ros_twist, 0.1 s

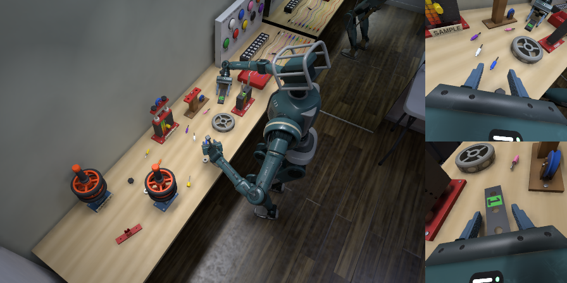R 517 -301 18, -12 83 -54, 99 14 0, 66. L 442 197 109, 45 -71 -54, -84 -54 0, 53. Base. Camera 80 1146 1521, 20 -55 -81, -95 -32 -1

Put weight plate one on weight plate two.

right_twist: {linear: {x: 0.008, y: 0.005, z: -0.002}, angular: {x: 0.00, y: 0.00, z: 0.00}}
right_gripper: {position: 0.029}
left_twist: {linear: {x: 0.000, y: 0.000, z: 0.000}, angular: {x: 0.00, y: 0.00, z: 0.00}}
left_gripper: {position: 0.053}
cmd_vel: {linear: {x: 0.000, y: 0.000}, angular: {z: 0.00}}
